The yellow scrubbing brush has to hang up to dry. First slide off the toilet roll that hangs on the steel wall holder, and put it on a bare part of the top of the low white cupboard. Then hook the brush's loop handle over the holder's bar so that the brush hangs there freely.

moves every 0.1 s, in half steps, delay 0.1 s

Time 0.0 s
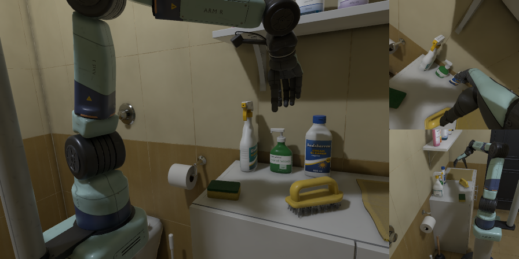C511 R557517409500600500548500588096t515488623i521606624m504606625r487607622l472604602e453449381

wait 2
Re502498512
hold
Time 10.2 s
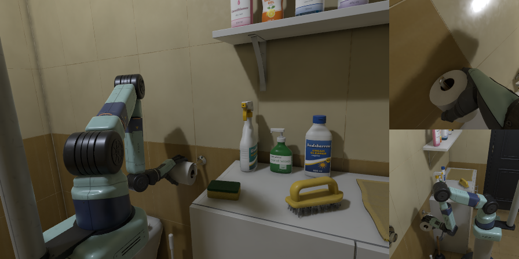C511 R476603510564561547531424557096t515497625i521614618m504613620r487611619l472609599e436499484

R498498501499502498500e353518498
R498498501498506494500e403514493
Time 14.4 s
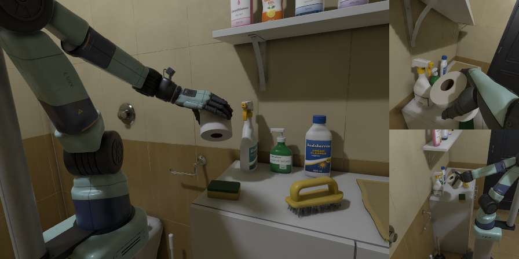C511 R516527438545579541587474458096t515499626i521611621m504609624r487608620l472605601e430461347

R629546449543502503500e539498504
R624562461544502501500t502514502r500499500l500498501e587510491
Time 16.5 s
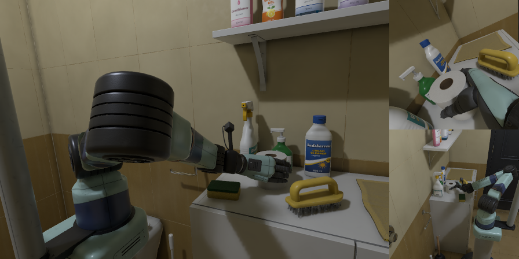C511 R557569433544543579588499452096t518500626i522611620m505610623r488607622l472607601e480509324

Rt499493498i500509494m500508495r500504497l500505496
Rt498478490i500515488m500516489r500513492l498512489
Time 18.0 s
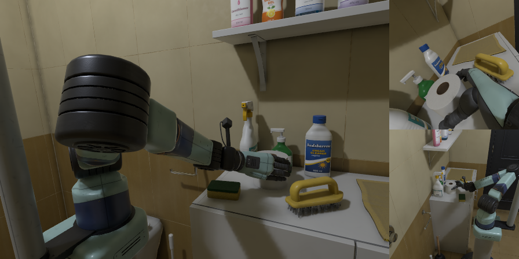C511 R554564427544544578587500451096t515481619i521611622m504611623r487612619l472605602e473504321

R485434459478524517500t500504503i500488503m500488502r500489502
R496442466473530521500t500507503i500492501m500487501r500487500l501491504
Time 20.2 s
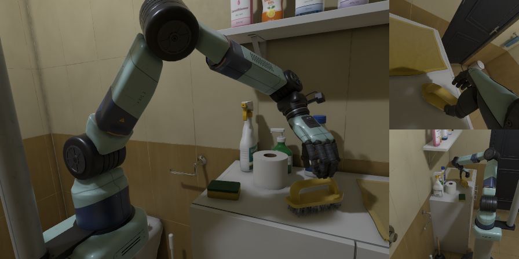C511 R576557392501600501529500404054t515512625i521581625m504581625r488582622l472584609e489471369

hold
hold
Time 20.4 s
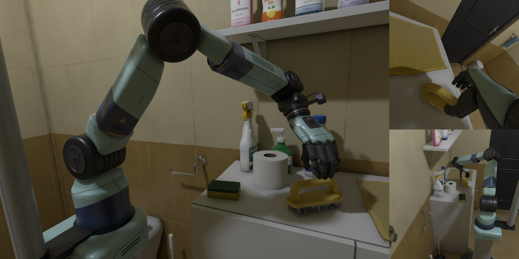C511 R576557392500600500529500404054t515512625i521581625m504581625r488582622l472584609e490472369

R500516500t500505500i500495500m500495500r500495500l500494500
R497534499e515518487
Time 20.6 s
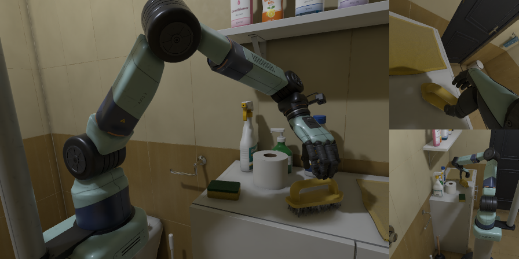C511 R576557392500600500529500404054t515512625i521581625m504581625r488582622l472584609e490472369

R497546499i500495500m500495500r500495500e522532476
R497544499i500499500m500499500e522532476
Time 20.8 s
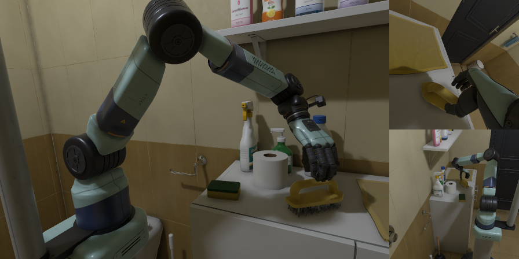C511 R576560392500600500529500404046t515516625i521577625m504577625r488577622l472579609e491473369

R500530500t500508499i500496500m500498500
R500516500t500503500i500498500
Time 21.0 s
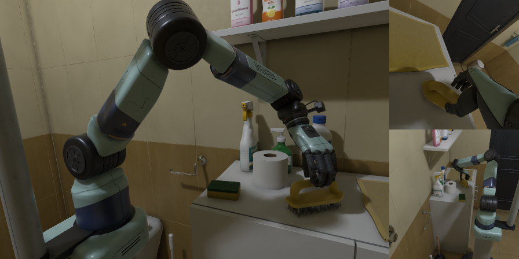C511 R576564392500600500529500404044t515517625i521576625m504576625r488576622l472578609e493476366

Rt500500499i501500500m500499500
Rt500497500i500501500
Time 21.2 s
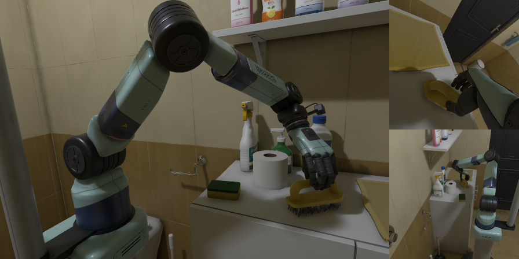C511 R576565392500600500529500404038t515521624i521574625m504575625r488576622l472578609e494477365

Ri500501500m500501500
hold
Rt500511500i500488500m500488500r500488500l500487500
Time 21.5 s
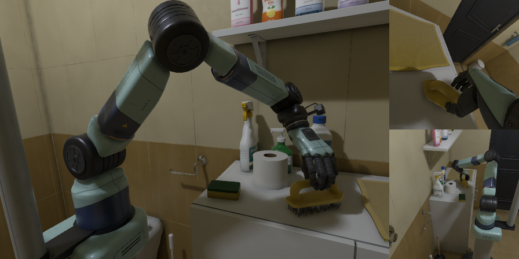C511 R576565392500600500529500404042t515518624i521575625m504575625r488576622l472578609e494477365

Rt500512500
Rt500511500i500487500m500487500r500487500l500488500
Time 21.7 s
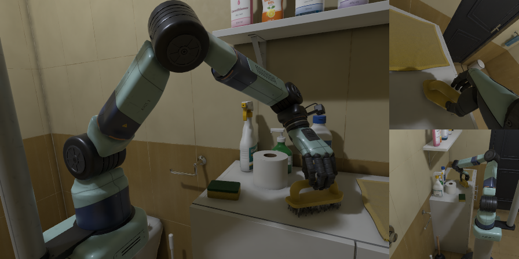C511 R576565392500600500529500404031t515523624i521569626m504569626r488570622l472571609e494477365

Ri500500499r500494500
Rt500504499i500497499m500499499r500495500l500495500
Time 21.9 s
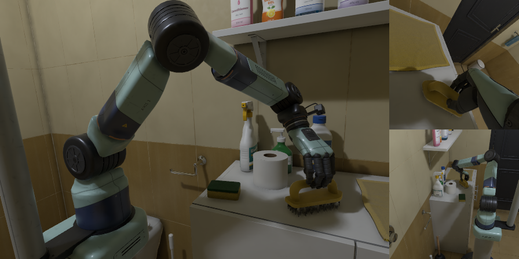C511 R576565392500600500529500404023t515526625i521564626m504564626r488563622l472565609e494477365

Rt501513496i500494498m500498498r500498499
Rt502520493i499489497m500496497r500497499
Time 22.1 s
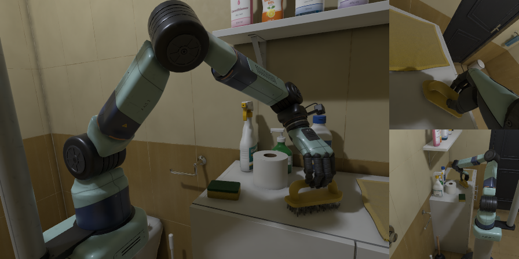C511 R576565392500600500529500404023t515526625i521565625m504564626r487562622l472562609e494477365

Rt502521493i499488497m501495498r500496499
Rt501521493i499487496m501493498r500497499l500499500
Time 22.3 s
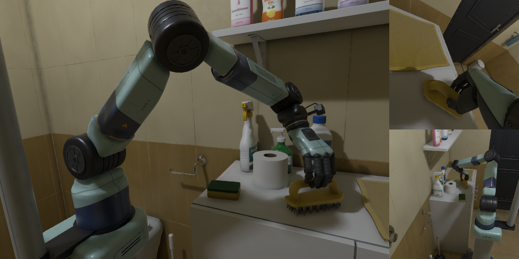C511 R576565392500600500529500404021t516528624i521565625m504564625r487562622l472561609e494477365

Rr501496499
Rl500499500
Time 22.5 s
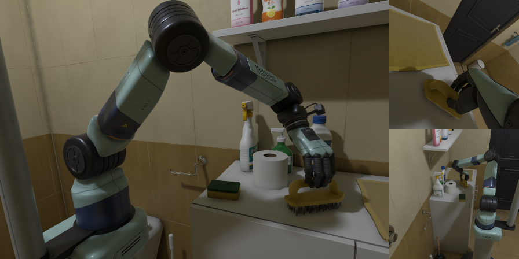C511 R576565392500600500529500404020t516528624i521564625m504563626r488561622l472560609e494477365

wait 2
R500478500
R500456500
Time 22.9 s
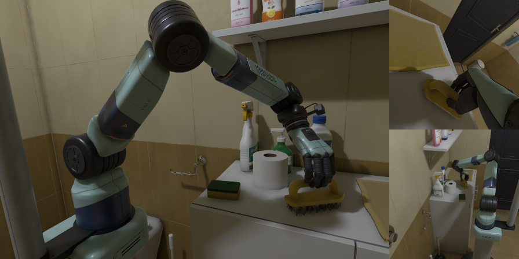C511 R576565392500600500529500404020t516528624i521564625m504563626r488561622l472560609e494477366

R500438500
R500440500
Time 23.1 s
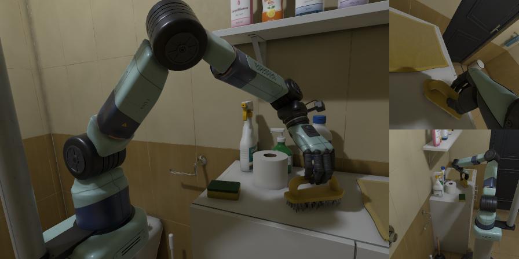C511 R576561392500600500529500404020t516528624i521564625m504563626r488561622l472560609e493476366

R500458500t499521493
hold
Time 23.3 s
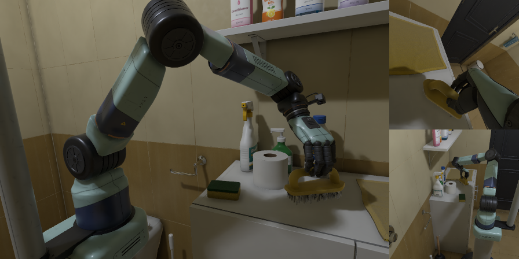C511 R576556392500600500529500404020t516528624i521564625m504563626r488561622l472560609e491474366

hold
hold
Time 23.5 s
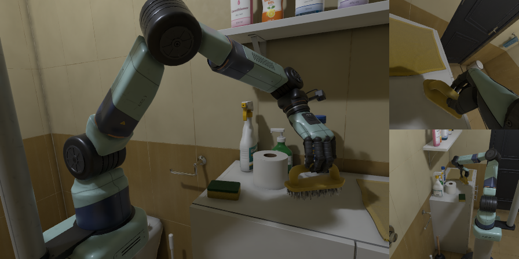C511 R576555392500600500529500404020t516528624i521564625m504563626r488561622l472560609e490473366

hold
R480484502501502496500
R456466506503502491500e448458500
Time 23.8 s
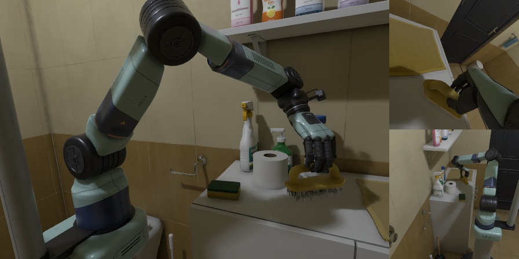C511 R576555392500600500529500404020t516528624i521564625m504563626r488561622l472560609e490473366

R424444511508502485500e407432498
R401430518510500480500e375418503
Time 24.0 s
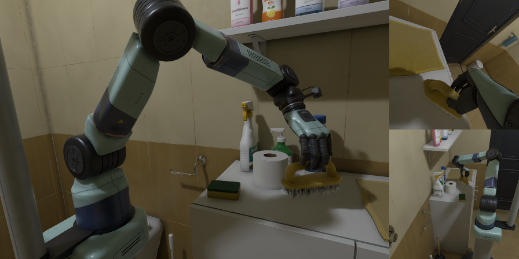C511 R572552392503600501528500404020t516528624i521564625m504563626r488561622l472560609e488471365

R386426525512498479500e351412511
R380430533512496479500e337414528
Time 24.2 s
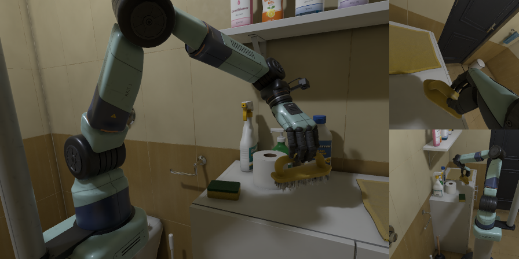C511 R564546394509600504528502404020t516528624i521564625m504563626r488561622l472560609e479465365

R386444538513494481500t498520493i500487496
R394456544512494484500
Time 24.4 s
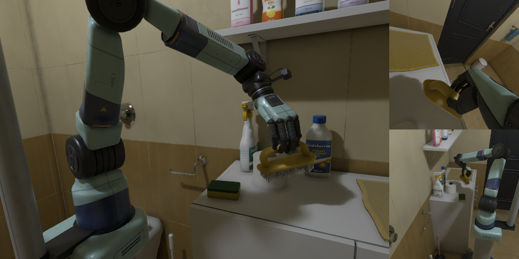C511 R555540397515599508530503405020t516528624i521564625m504563626r488561622l472560609e466458367

R406470546512494486500e354448577
R415482550511492488500e386468550
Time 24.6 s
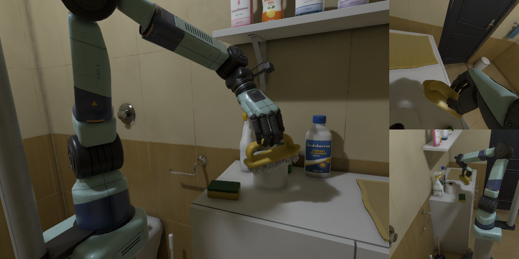C511 R546537400520597512531505405021t515528624i521564625m504563626r488561622l472560609e452452371

R422492552510492491500e427494494
R425498555510492491500e458512446
